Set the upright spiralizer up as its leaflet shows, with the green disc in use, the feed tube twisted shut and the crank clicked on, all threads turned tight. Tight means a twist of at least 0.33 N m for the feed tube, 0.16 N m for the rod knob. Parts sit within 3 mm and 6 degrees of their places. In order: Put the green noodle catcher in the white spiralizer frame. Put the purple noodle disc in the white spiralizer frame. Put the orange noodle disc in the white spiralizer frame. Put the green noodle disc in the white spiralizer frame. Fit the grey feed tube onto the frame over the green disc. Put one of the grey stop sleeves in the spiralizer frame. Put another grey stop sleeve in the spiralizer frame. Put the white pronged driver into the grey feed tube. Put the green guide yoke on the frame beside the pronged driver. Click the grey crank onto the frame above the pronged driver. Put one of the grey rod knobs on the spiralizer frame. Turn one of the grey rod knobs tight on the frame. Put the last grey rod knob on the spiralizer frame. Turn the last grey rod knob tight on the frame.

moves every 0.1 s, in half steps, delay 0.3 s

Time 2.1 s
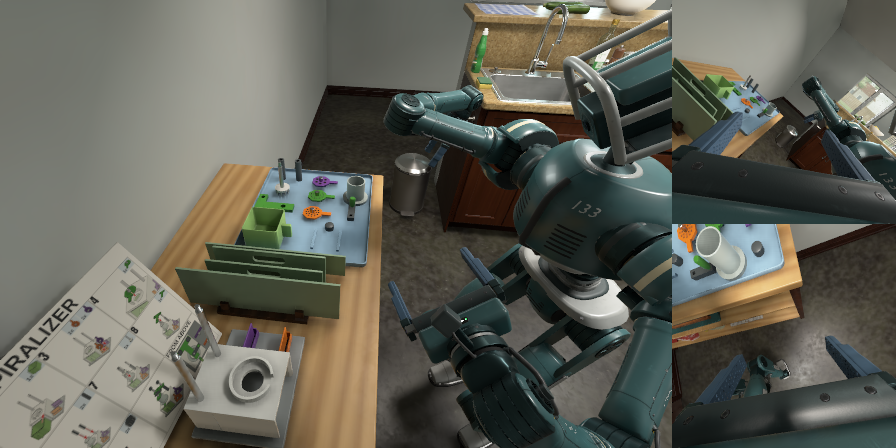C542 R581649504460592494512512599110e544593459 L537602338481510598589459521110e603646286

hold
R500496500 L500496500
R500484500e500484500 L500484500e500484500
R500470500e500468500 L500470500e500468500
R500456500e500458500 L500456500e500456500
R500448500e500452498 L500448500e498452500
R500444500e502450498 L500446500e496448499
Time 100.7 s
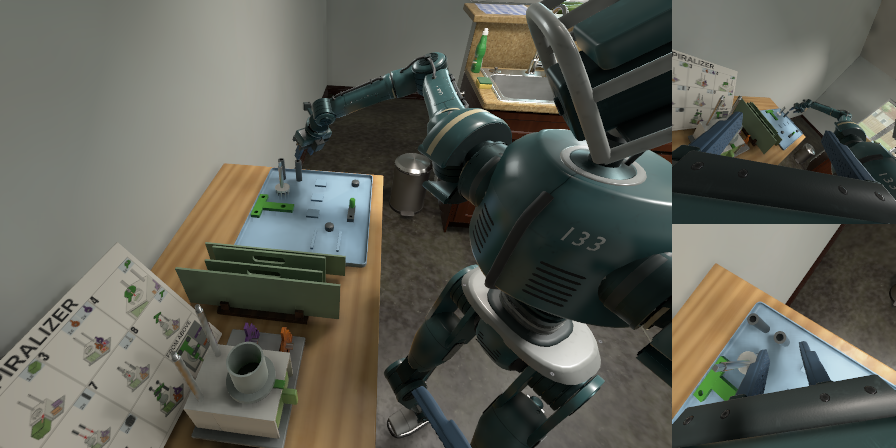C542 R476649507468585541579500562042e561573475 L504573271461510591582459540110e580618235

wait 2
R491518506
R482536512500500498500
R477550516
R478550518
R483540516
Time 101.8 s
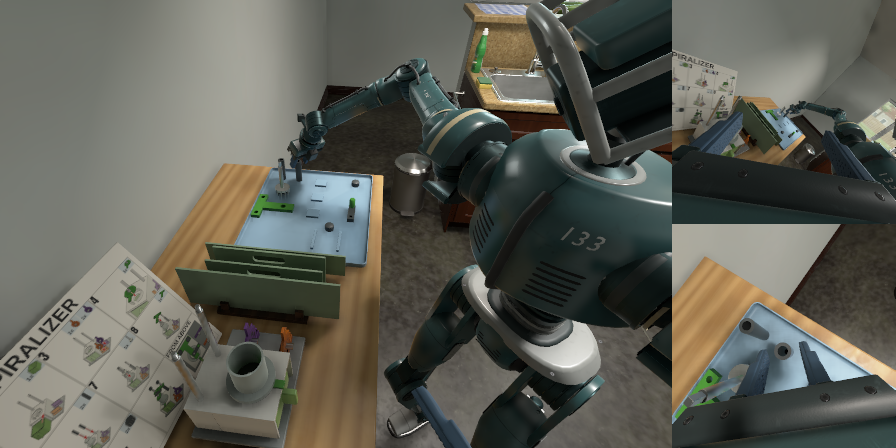C542 R470662512468586541579500562042e551577475 L504573271461511591582459540110e580618235

R500498500500500500460
R500500500500500500460
R500500500500500500460
hold
hold
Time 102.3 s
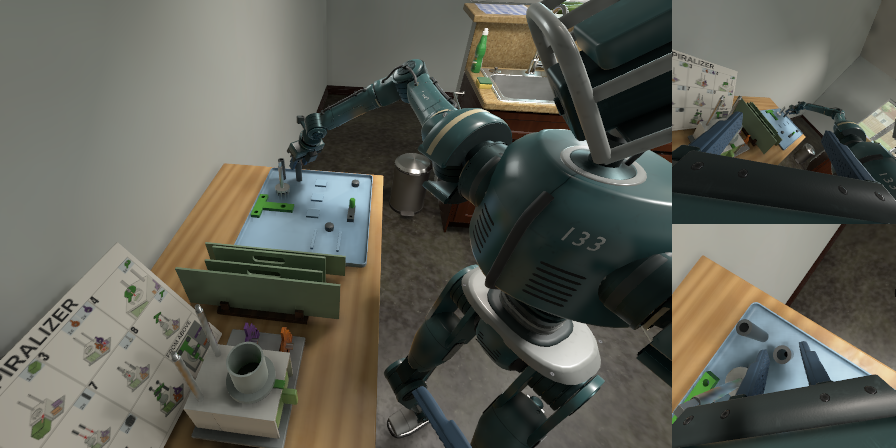C542 R470662512468586541579500562037e550577475 L504573271461510591582459540110e580618235

hold
hold
hold
R500480500e517504502
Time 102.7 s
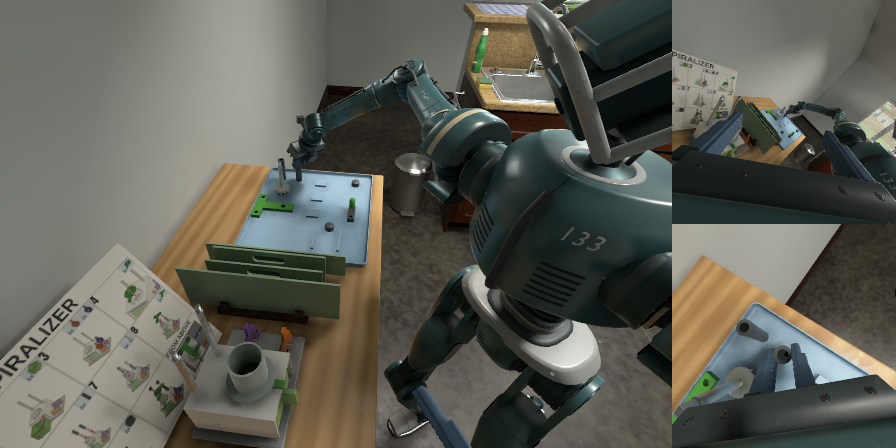C542 R470662512468586541579500562021e550577475 L504573271461510591582459540110e580618235

R500456498500498500500e525496502
R501432485500496500500
R498422466500494500500
R493430428498488499500
R491446393497484497500
R489456377499482496500e506492499
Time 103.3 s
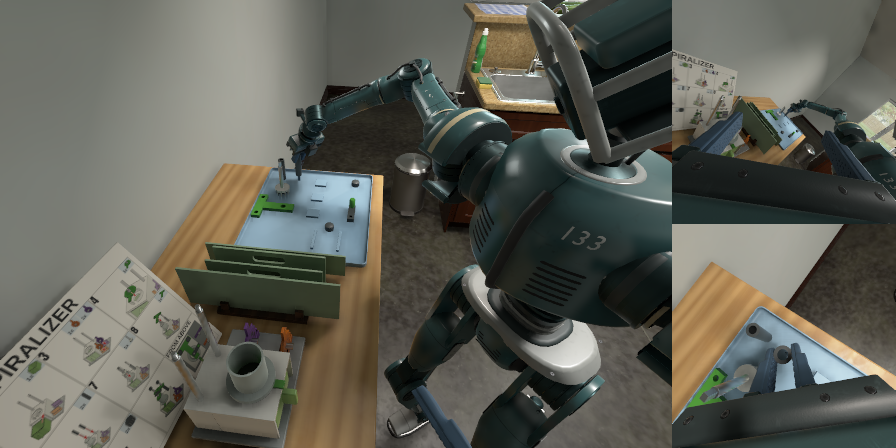C542 R470652510468586540578500563021e556575475 L504573271461511591582459540110e580618235

R490458371499480496500e500500500
R490458371497480497500e490502500
R488458371497480497500e475506500
R488460371497480497500
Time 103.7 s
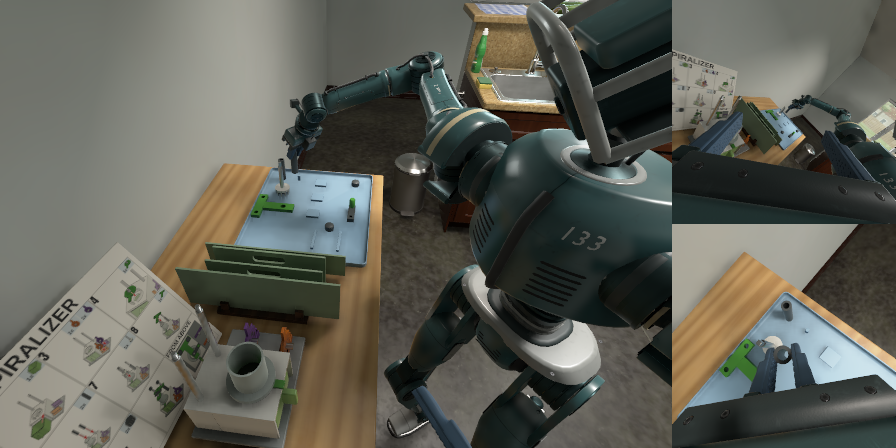C542 R467639484464587535568499573021e558572475 L504573271461510591582459540110e580618235

R489460371498480499500
R490458373500480498500
R488458373499480496500
R484456374497480497500
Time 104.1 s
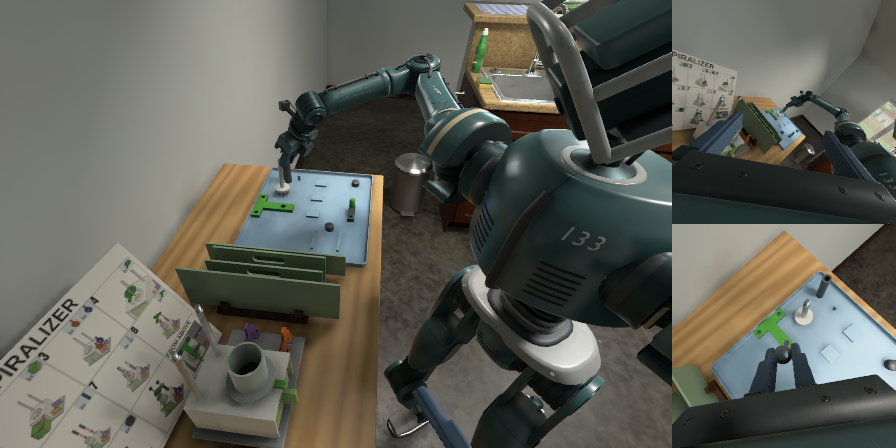C542 R465631460462588529559499581021e552573475 L504573271461511591582459540110e580618235

R483454377498480499500
R483450379500480500500
R481448379500480500500
R479446380498480500500
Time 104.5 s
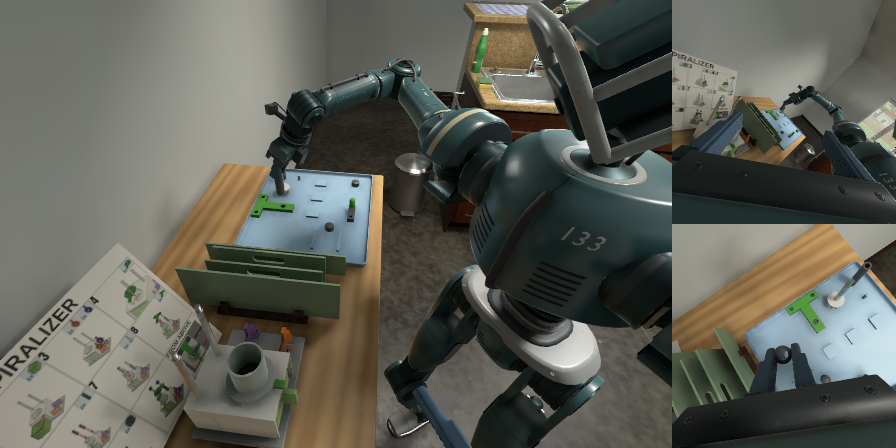C542 R461620429459589521545499590021e535578472 L504573271461511591582459540110e580618235

R477446380498482500500e387528424
R477444380500482502500e392516411
R479446378500480502500e405496404 Le500502500
R480452375500480502500e422472406 Le496502501
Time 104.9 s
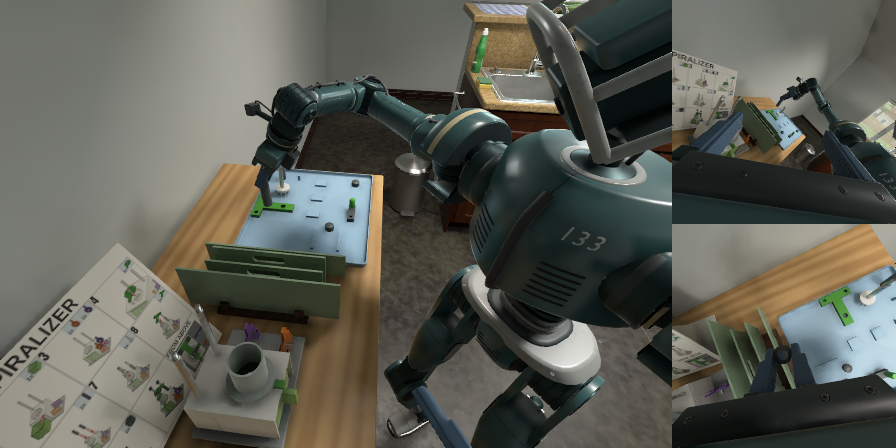C542 R457611406457589515533500594021e511586459 L504573271461511591582459540110e580618235

R480456373499480502500e439450410
R481464371499478502500e455434414
R483474368499478504500e464436412
R483482368499480504500e466458403
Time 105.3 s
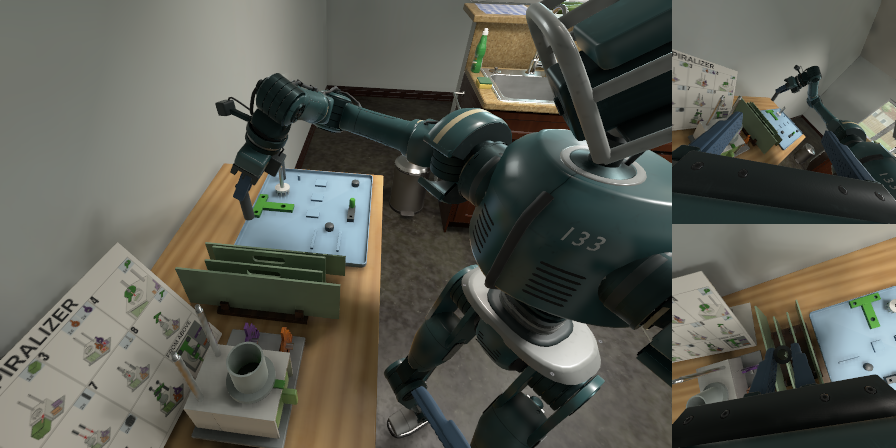C542 R452600380455589510519499598021e493581438 L504573271461511591582459540110e579618235

R480490367499480504500e470474394
R480494365499480504500
R482496364499480504500
R483494370499480502500
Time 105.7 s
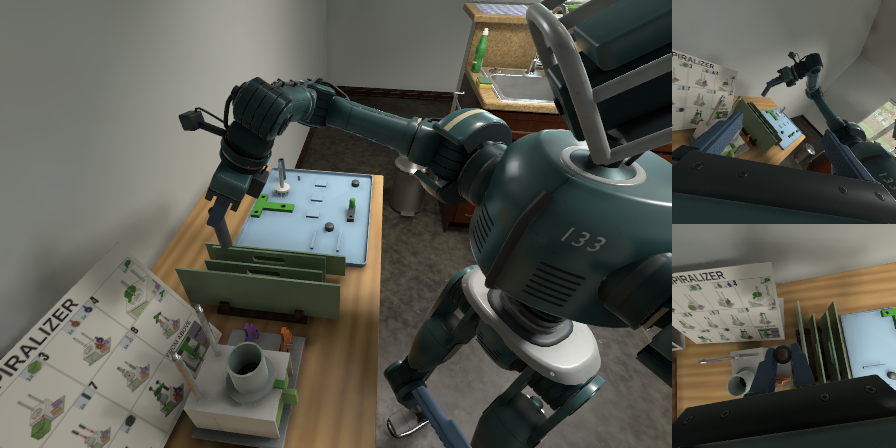C542 R448594352452588503505500600021e486570417 L504573271461511591582459540110e579618235

R486498380499482502500
R486508400499486504500
R488518423499488502500
R492526457
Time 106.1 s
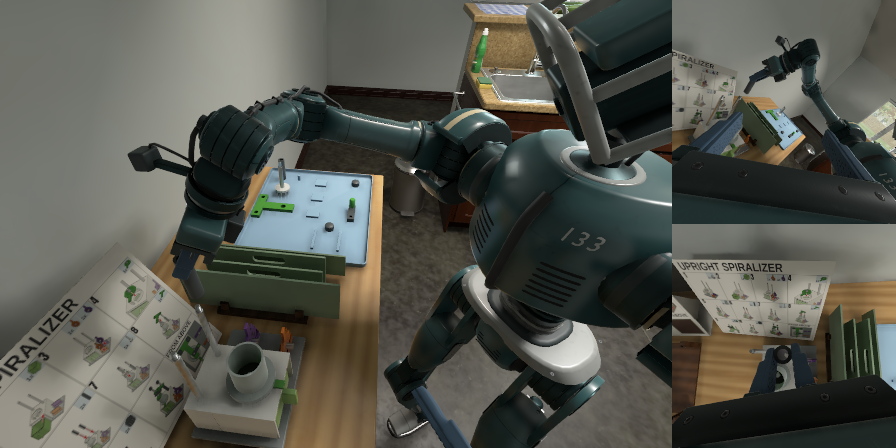C542 R444592321450586496489499599021e485568394 L504573271461511591582459540110e579618235

R496528482
R500520498
R500508500
hold
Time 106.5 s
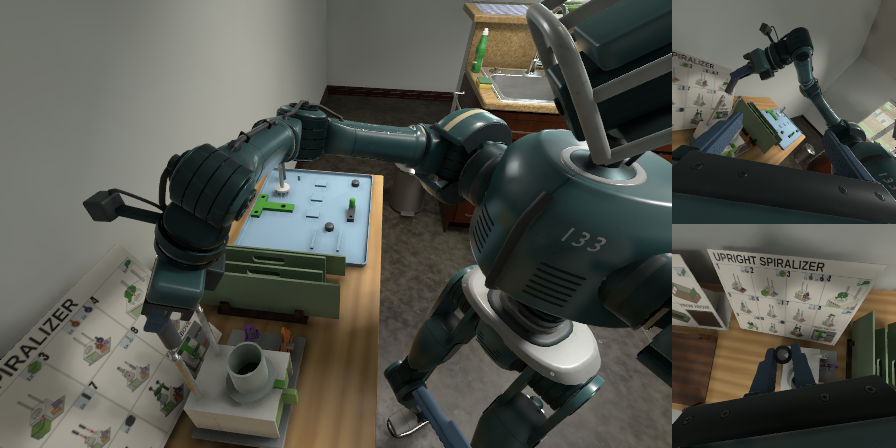C542 R443596311449586493484498599021e485569385 L504573271461510591582459540110e579618235

hold
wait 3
R498502500
R498506500
R496510501
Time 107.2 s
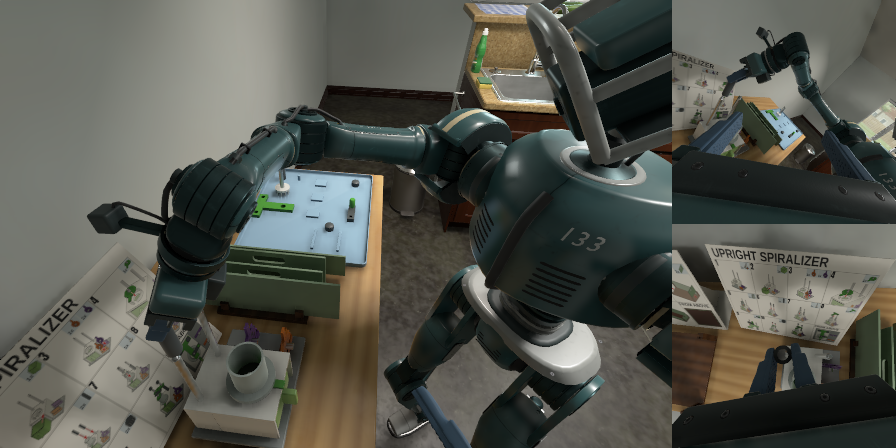C542 R443598310449586493484499599021e485570385 L504573271461510591582459540110e579618235

R496512501
R496512499
R498510499500500502500
R498510499
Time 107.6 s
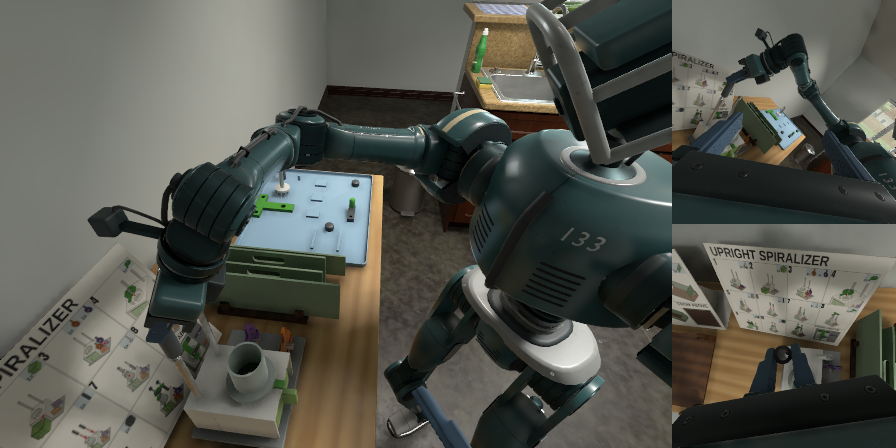C542 R442599310449586493484499599021e485571385 L504573271461510591582459540110e579619235

R500512500
R500512500
R500512500
R500510500
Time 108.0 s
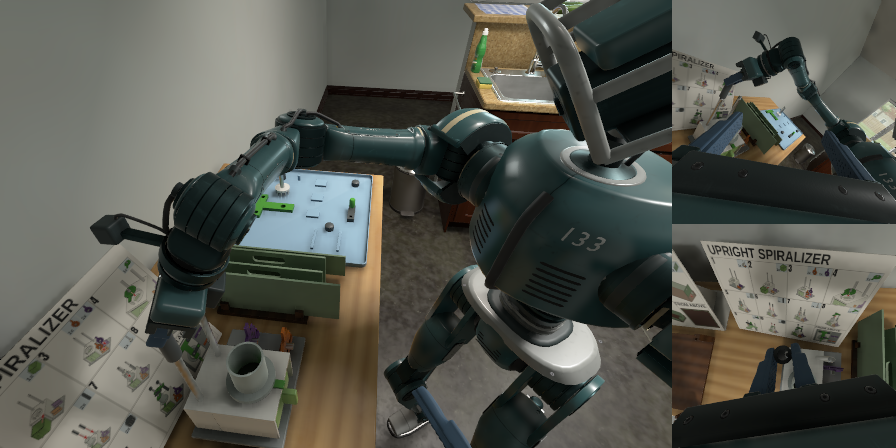C542 R441602310448585493484499599021e485572385 L504573271461510591582459540110e579618235

hold
R500502500
hold
hold
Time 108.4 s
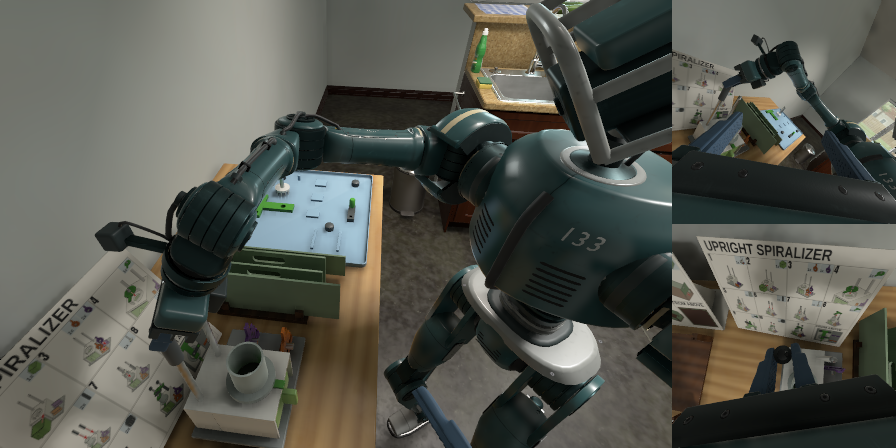C542 R441604310448585493484499599021e485573386 L504573271461510591582459540110e579618235

R500520500
R500542500
R498568500e496524507
R500582500500500498500e496530507
R500588500e496540509
R500588500
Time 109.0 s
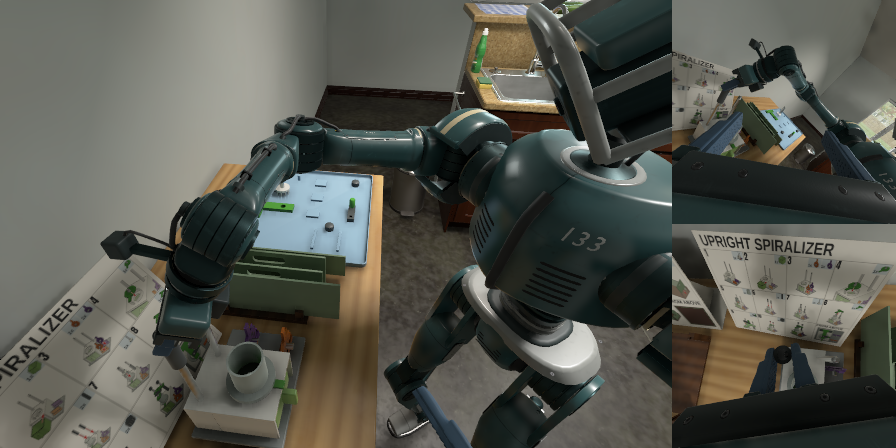C542 R441610310448585493484499599021e484577387 L504573271461510591582459540110e579619235

R500578500
R500564498
R500546498
R500530500
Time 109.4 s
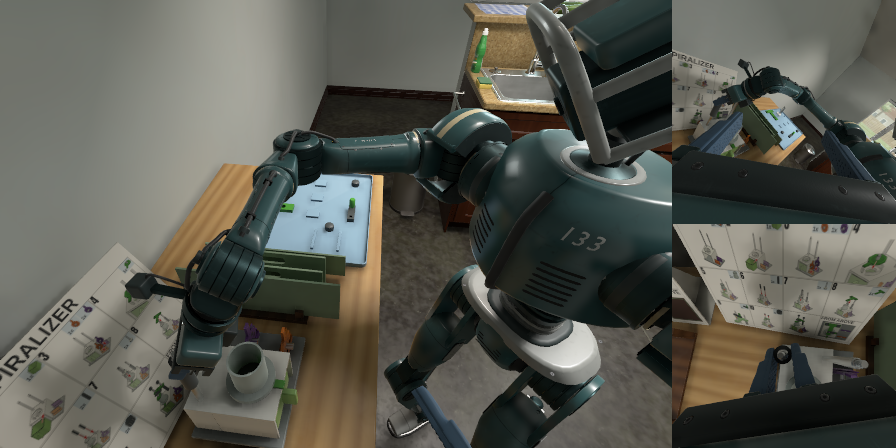C542 R441630310449586493484498599021e483585388 L504573271461510591582459540110e579618235

R500518500
R500512500
hold
hold
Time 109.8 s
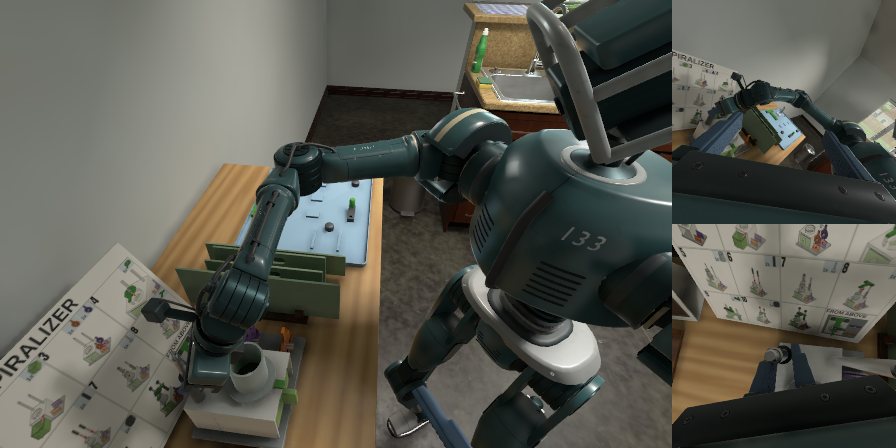C542 R441637310449585493484499599021e483589388 L504573271461511591582459540110e579618235

hold
R500500500500500500521
hold
hold
hold
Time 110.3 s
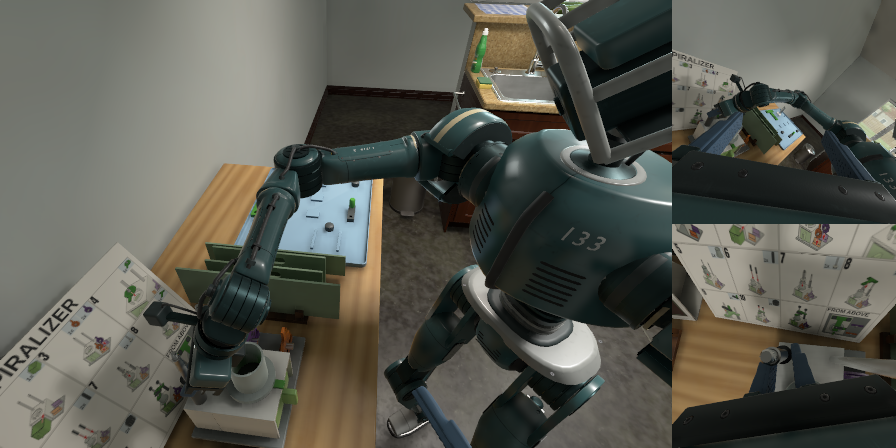C542 R441638310449586493484498599021e483589388 L504573271461511591582459540110e579618235

hold
hold
hold
hold
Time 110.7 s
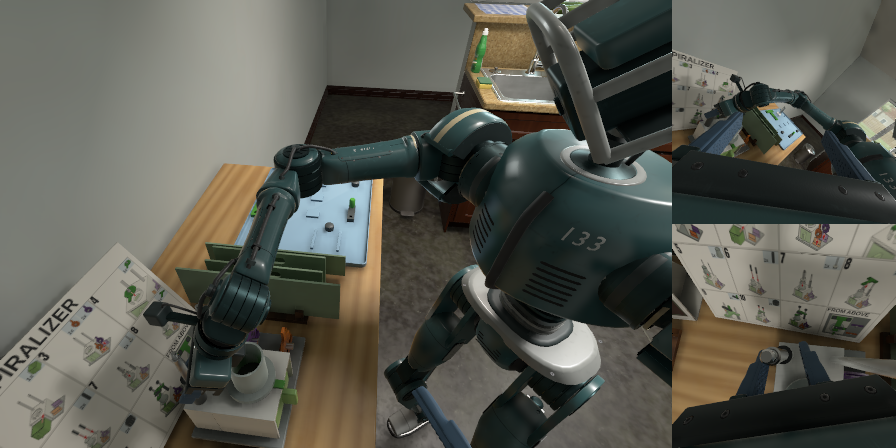C542 R441638310449586493484498599042e483589388 L504573271461510591582459540110e579618235

R511482502
R524460505
R541430507
R554410510
R563398522
R563404538500502500500
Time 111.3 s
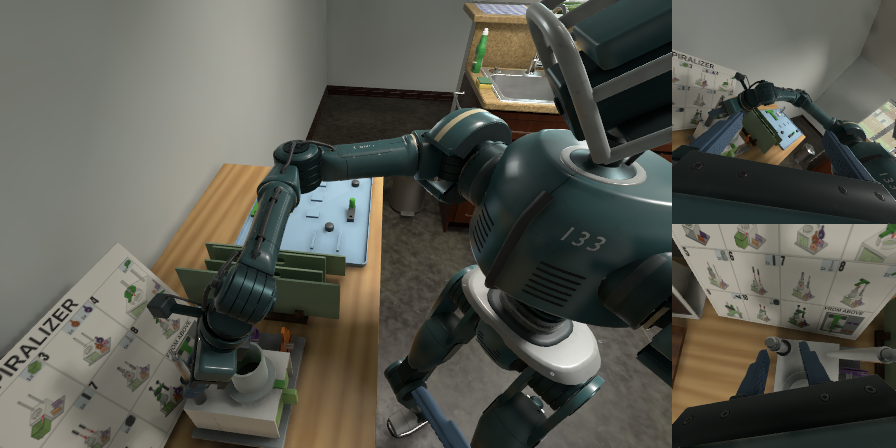C542 R446630311449586493484499599042e483586389 L504573271461510591582459540110e579618235

R543444576500506500500e499472566
R519490615501512498500e502494600
R506518634501514498500e508512619
R502528635502514500500e518518625
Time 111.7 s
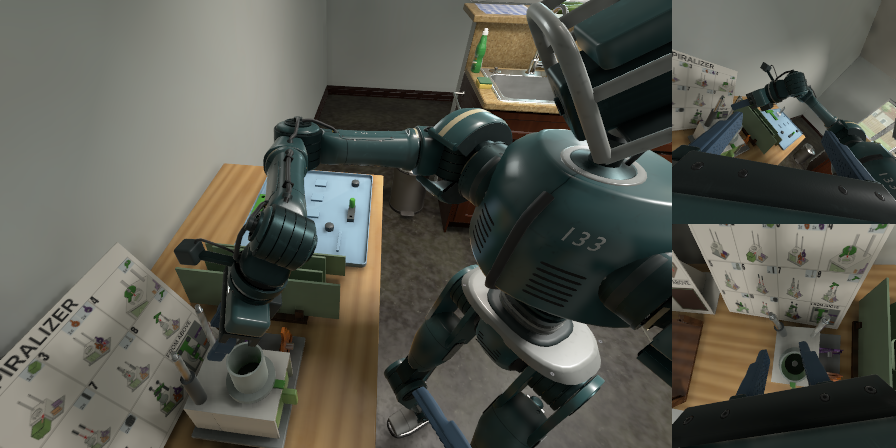C542 R458612319448585493485500599042e483578397 L505573271461510591582459540110e579618235

R500530636502514500500
R500532636501514498500
R500530636500514498500
R502530635500514500500
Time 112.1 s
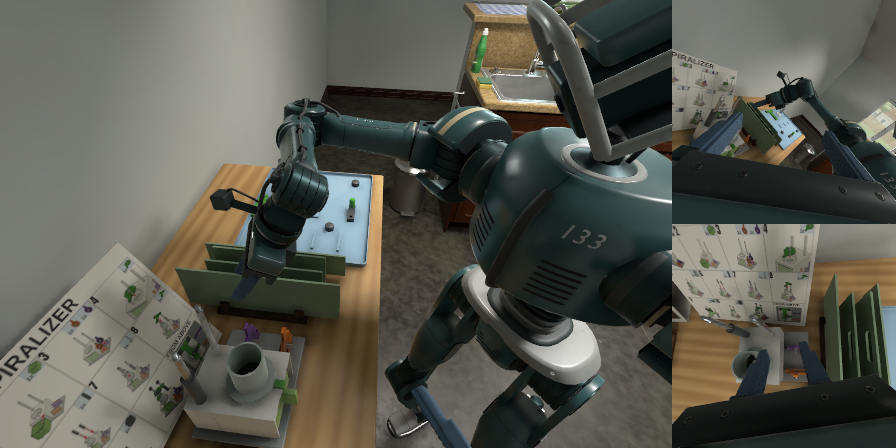C542 R459617348448585498495499600042e486580423 L504573271461510591582459540110e580618235

R501530633502514500500
R501530631501514498500
R501528631500514498500
R501528631500512500500
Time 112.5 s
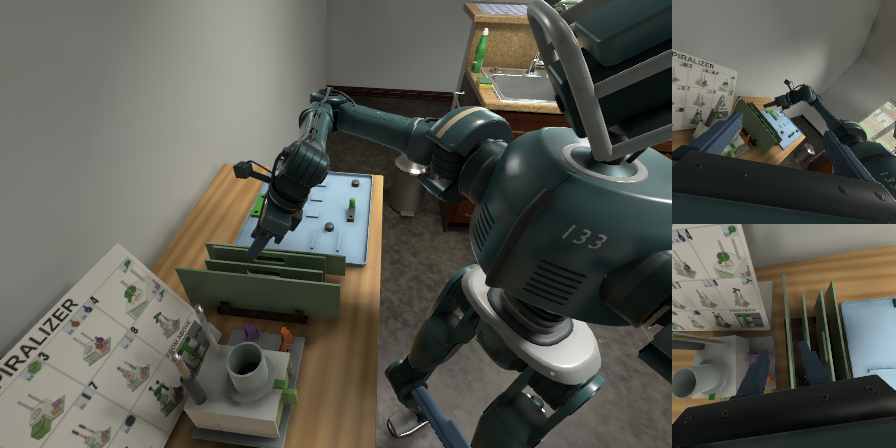C542 R460623376449586503505500600042e500584448 L504573271461510591582459540110e580618235

R501528631502512500500e610500572
R501528631502514500500e607500559
R501528631500514500500e606498547
R501526631498514500500e603494535
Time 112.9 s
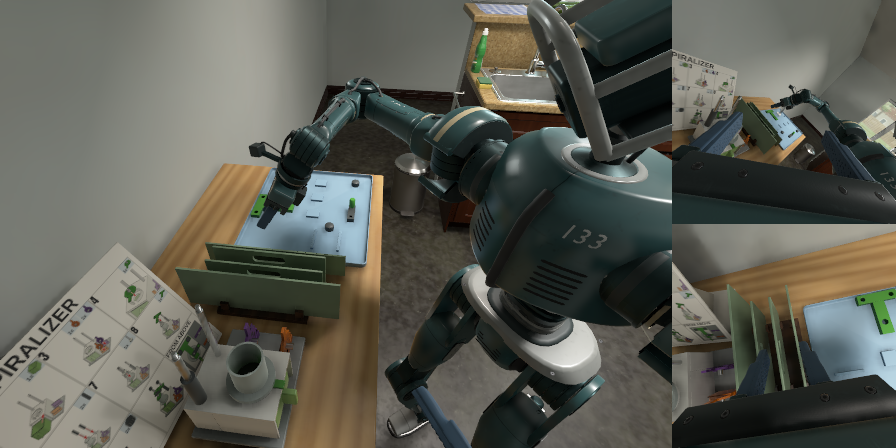C542 R460629405450586508514500599042e523584467 L504573271461510591582459540110e580618235

R501528631500514500500e592494525
R501528631500512500500e582492515
R501528631500512500500e570494510
R507526632500514500500e559496504
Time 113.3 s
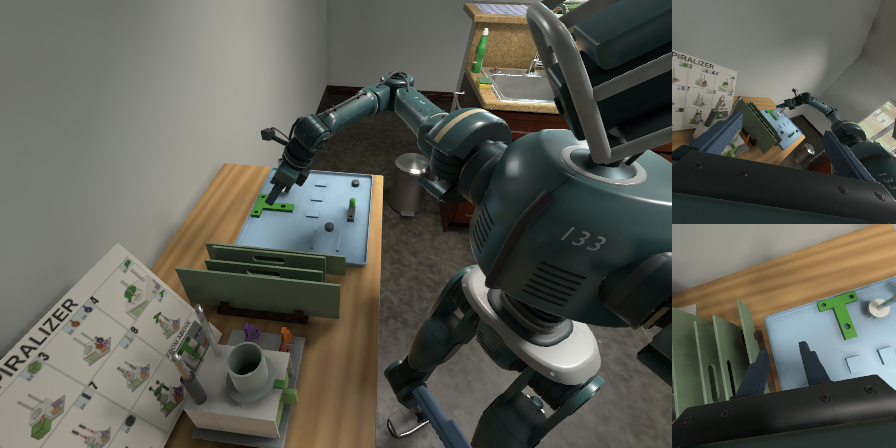C542 R461635433451586512524500597042e545583475 L504573271461510591582459540110e579618235

R517522632500514500500e563496503
R529520629500514500500e560498500
R543514626500514502500e565494497
R552512623500514502500e567494494
